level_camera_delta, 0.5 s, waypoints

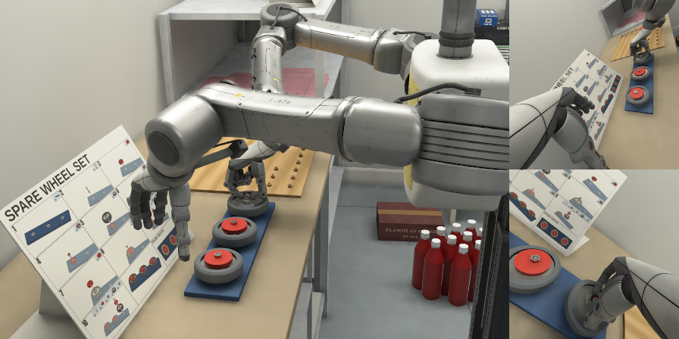R -41 651 1298, -1 100 -3, -98 0 21, 6, tips 17 34 122, 19 66 123, 7 48 72, -11 45 63. L -149 477 831, 0 100 0, 55 0 -83, 104, tips 9 10 133, 25 -112 135, 6 -113 135, -11 -113 131. Base. Camera 708, -1 41 91, 100 4 0

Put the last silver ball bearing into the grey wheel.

R500499500500501501502t500498500i500501500m500500500r500500500 L500500500 B500500500
